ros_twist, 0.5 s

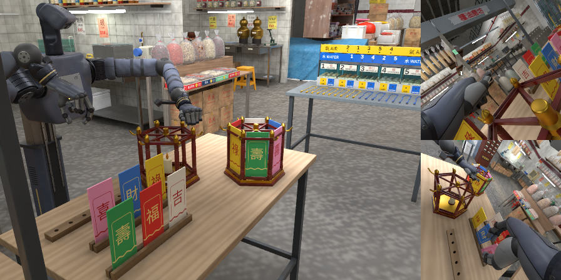R 446 -346 352, 0 0 -100, 87 49 0, 31, tips 15 24 124, 23 70 125, 6 70 126, -10 40 66, -21 40 59. L 668 14 220, 39 -40 -83, -58 59 -56, 0, tips 55 -100 78, 23 -47 56, 5 -45 53, -12 -42 46, -29 -43 45. Base. Camera 1205 -1152 652, -34 87 -34, 93 36 -1

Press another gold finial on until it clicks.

right_twist: {linear: {x: 0.000, y: 0.000, z: 0.000}, angular: {x: 0.00, y: 0.00, z: 0.00}}
right_gripper: {position: 0.031}
right_thumb: {thumb_x: 0.000, thumb_y: 0.000, thumb_z: 0.000}
right_index: {index_x: 0.000, index_y: 0.000, index_z: 0.000}
right_middle: {middle_x: 0.000, middle_y: 0.000, middle_z: 0.000}
right_ring: {ring_x: 0.000, ring_y: 0.000, ring_z: 0.000}
right_little: {little_x: 0.000, little_y: 0.000, little_z: 0.000}
left_twist: {linear: {x: 0.007, y: 0.029, z: -0.055}, angular: {x: 0.00, y: 0.00, z: 0.00}}
left_gripper: {position: 0.000}
left_thumb: {thumb_x: 0.000, thumb_y: 0.000, thumb_z: 0.000}
left_index: {index_x: 0.000, index_y: 0.000, index_z: 0.000}
left_middle: {middle_x: 0.000, middle_y: 0.000, middle_z: 0.000}
left_ring: {ring_x: 0.000, ring_y: 0.000, ring_z: 0.000}
left_little: {little_x: 0.000, little_y: 0.000, little_z: 0.000}
cmd_vel: {linear: {x: 0.000, y: 0.000}, angular: {z: 0.000}}
